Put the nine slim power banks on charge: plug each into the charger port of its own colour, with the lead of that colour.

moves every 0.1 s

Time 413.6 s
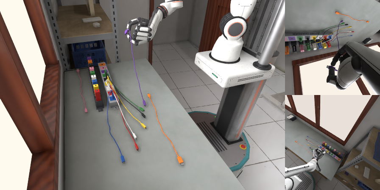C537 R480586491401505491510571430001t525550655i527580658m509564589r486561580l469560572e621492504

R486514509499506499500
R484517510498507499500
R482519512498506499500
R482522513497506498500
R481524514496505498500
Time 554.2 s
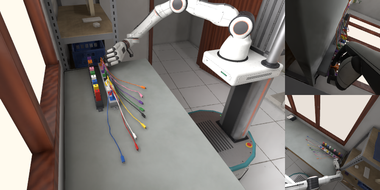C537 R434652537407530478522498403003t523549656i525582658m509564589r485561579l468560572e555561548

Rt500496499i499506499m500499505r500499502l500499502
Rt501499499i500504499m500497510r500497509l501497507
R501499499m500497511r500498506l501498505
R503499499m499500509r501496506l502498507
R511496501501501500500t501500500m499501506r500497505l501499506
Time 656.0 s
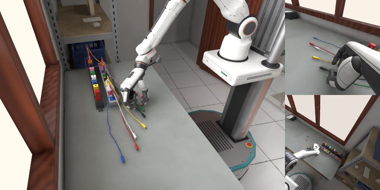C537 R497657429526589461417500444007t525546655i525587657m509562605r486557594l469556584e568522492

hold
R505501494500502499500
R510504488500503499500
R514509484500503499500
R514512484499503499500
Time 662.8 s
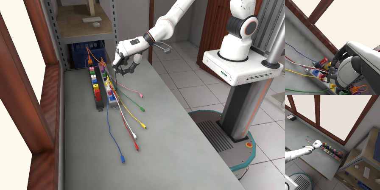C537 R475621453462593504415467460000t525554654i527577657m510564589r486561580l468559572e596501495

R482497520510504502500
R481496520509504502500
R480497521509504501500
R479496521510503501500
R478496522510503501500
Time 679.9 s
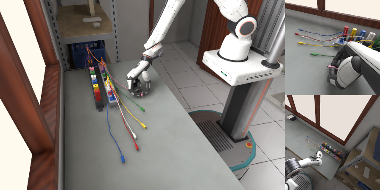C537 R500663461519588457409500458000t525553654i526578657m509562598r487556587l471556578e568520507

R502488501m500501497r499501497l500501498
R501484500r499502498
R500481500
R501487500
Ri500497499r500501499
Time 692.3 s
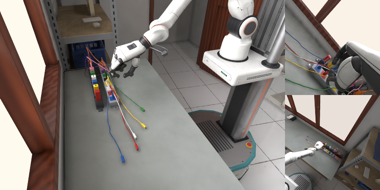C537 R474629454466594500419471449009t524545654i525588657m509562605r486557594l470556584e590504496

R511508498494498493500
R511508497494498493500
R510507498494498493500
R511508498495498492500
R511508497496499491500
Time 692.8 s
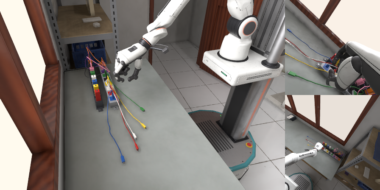C537 R481635452479597489417477449009t524545654i525588657m509562605r486557594l470556584e588505497

R511508497496499491500
R510508497496499491500
R511510496497499491500
R511512495497499490500
R511513494497499490500
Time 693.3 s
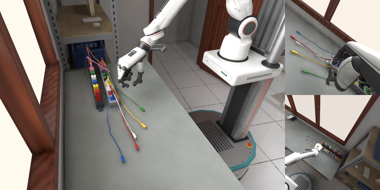C537 R487641449497599483415489448009t524545654i525588657m509562605r486557594l470556584e585507498

R511514493498498489500
R511518491498497488500
R511520490498498487500
R511523489498498486500
R510522488499497486500
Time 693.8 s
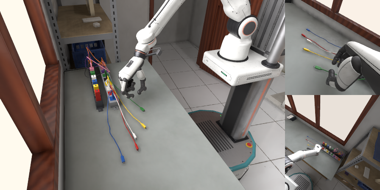C537 R494652444522596481417508445009t524545654i525588657m509562605r486557594l470556584e576514495

R507518491499497489500
R505512494499499492500
R503505498499500496500
hold
R501498501500500500500
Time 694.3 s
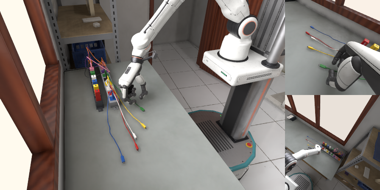C537 R496656441532593481420516443009t524545654i525588657m509562605r486557594l470556584e570519494

hold
hold
R504501494
R509504487500499500500
R513508482500498500500
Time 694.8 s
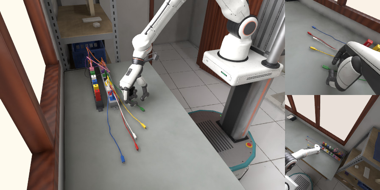C537 R499658437532593481420516442009t524545654i525588657m509562605r486557594l470556584e571519492

R513511480499498501500
R509511487
R504509496500500500500
R501504501
R500501501
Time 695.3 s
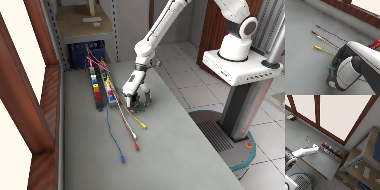C537 R502663433532593481421516441009t524545654i525588657m509562605r486557594l470556584e569521489

hold
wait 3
R501500501
hold
R501501502
R501501501
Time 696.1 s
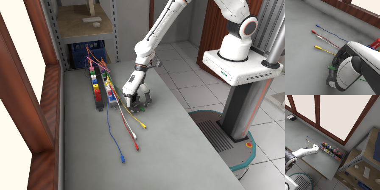C537 R501663433532593481421516441009t524545654i525588657m509562605r486557594l470556584e569522489

R501501501
R501501501
R501501501
R501502501
R501502501i499501500
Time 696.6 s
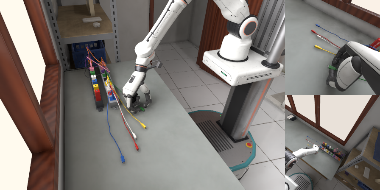C537 R501664433532593481421515441009t524545654i525588656m509562605r486557594l470556584e569522489

R501499501
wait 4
Ri499501501
hold
R501498500
Rt500503500i500497500
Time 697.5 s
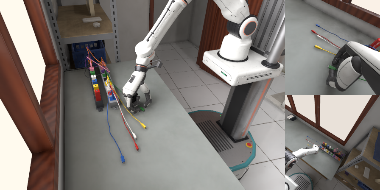C537 R502664433532593481421515441009t524545654i525589657m509562605r486557594l470556584e569522489

Rt500505500i501495500
Ri501494499
Rt500503500i501495500
Rt500502500i500495500
Rt500503500i500495500
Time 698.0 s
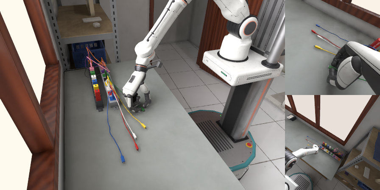C537 R502664433532593481421516441000t524550654i526580657m509562605r486557594l470556584e569522489

Rt500503500i500495500
Rt500504500i501495500
Rt501505498i501495497m499500500r500500499
Rt502515492i503486491m500500496r500500496l500500497
Rt504524486i505478485l501500496
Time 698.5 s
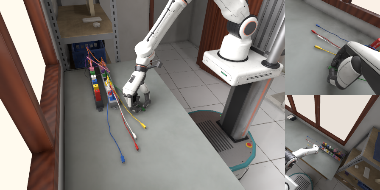C537 R502664433532593481421516441000t524551656i526578657m509562602r486557592l470556583e569522489

Rt504525485i505477484m500500495r500500496
R500498501t504527484i505475483m500500495r500500496l501501496
R500496501r500500496
R501494501m500500496r500501496l500501497
R501491501m500500496r500501496l500501497
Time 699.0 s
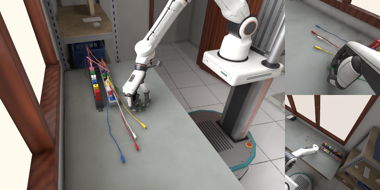C537 R502662433532593481421516441000t524551656i527578657m509562595r486557585l470557577e570521489

R501487501
R501482501m500500496r499501496l500501497
R501482501
R501488500i505475484m500501497r499501497l500501498
hold
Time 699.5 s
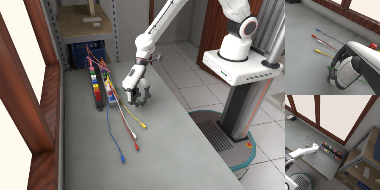C537 R502655433532593481421515441000t524551656i526578657m509562590r486558581l469559573e573517490

Rt504528483m500502498r500502499l500501499
hold
R500499502t504526484i505477484r500502499
R499495503500499502500t504524486i505478486
R497489506501497506500t504523487i505480487
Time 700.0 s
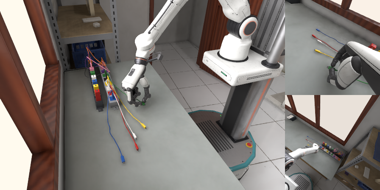C537 R501654434530594482421514440000t524551656i526578658m509564589r486560580l469560572e573517490

R493479511502494510500t504522487i504480487
R489471515503491513500i504481488
R488467517504490515500t503521488i504482489
R489468517504490515500
R489469517503490515500t503520489
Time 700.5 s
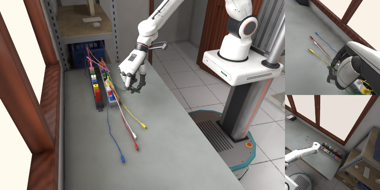C537 R494639442507599491431498428000t524551656i526578658m509564589r486560580l469560572e583509495

R489469517503490515500
R489470516504490515500i504483489
R488472516504491515500
R485477518504490515500
R484482518504490515500
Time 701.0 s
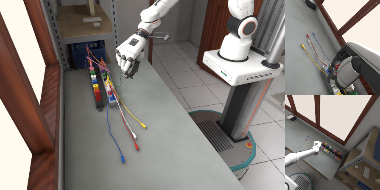C537 R486625451482598496446487417000t524551656i526578658m509564589r486560580l469560572e591503500

R480488519504490515500
R478493519504490514500
R476497520505490514500
R477498520505490515500
R477498520504490515500
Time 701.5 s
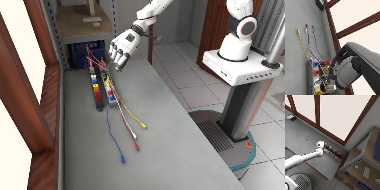C537 R472621461456590498468483407000t524551656i526578658m509564589r486560580l469560572e588504504

R477498519504490515500
R477499519503490515500
R478498519503490516500
R478498519503490516500
R478498519503491516500
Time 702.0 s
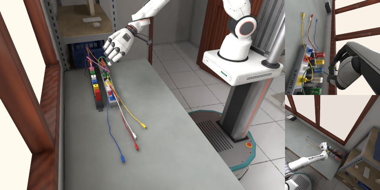C537 R456620472431572492494483402000t524551656i526578658m509564589r486560580l469560572e580509509

R478500519503491516500
R478500518504491516500
R477502518504491516500
R476505518503491515500
R473513518503491515500
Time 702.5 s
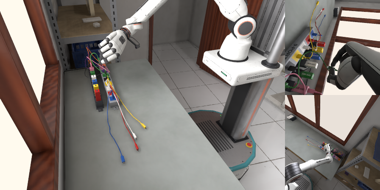C537 R442620481415550482515491402000t524551656i526578658m509564589r486560580l469560572e569519515

R472519516504491515500
R474525512503493513500
R480524507502496509500
R489517503501498505500
R497508501
